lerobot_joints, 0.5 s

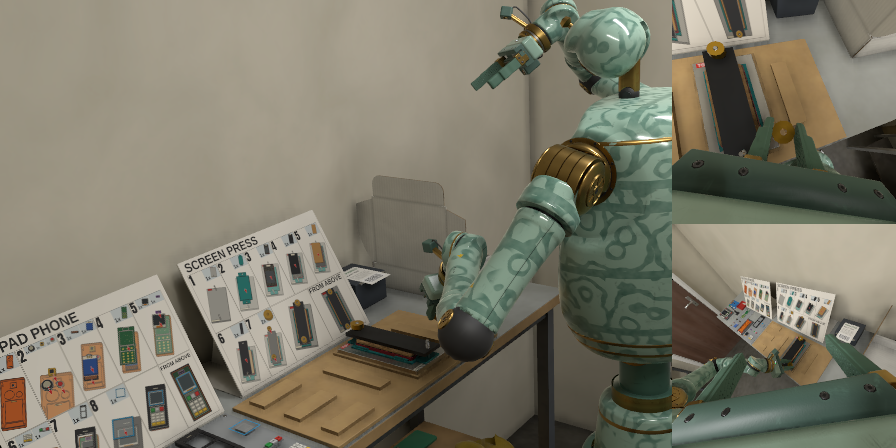R joints 105 39 -50 126 -116 92 24, 368 -36 1406, 47 68 -56, 74 -65 -17, 110. L joints 18 47 -46 133 48 -85 -121, 383 154 953, 52 -28 -81, -48 -88 0, 29. Torso joints 417. Base. Camera -635 1601 1705, 64 -71 -29, -76 -64 -8
{"right_j1.pos": 104.8, "right_j2.pos": 38.6, "right_j3.pos": -50.4, "right_j4.pos": 125.9, "right_j5.pos": -116.3, "right_j6.pos": 91.7, "right_j7.pos": 24.2, "right_grip.pos": 100, "left_j1.pos": 18.1, "left_j2.pos": 46.7, "left_j3.pos": -45.8, "left_j4.pos": 133.3, "left_j5.pos": 48.2, "left_j6.pos": -85.2, "left_j7.pos": -121.3, "left_grip.pos": 26, "t1.pos": 416.7, "forward.pos": 0.0, "left.pos": 0.0, "turn_left.pos": 0.0}

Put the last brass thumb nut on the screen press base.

{"right_j1.pos": 104.8, "right_j2.pos": 38.6, "right_j3.pos": -50.4, "right_j4.pos": 125.9, "right_j5.pos": -116.4, "right_j6.pos": 91.7, "right_j7.pos": 24.2, "right_grip.pos": 100, "left_j1.pos": 10.2, "left_j2.pos": 55.4, "left_j3.pos": -41.1, "left_j4.pos": 135.6, "left_j5.pos": 42.2, "left_j6.pos": -80.8, "left_j7.pos": -112.2, "left_grip.pos": 21, "t1.pos": 416.9, "forward.pos": 0.1, "left.pos": -0.2, "turn_left.pos": 0.0}
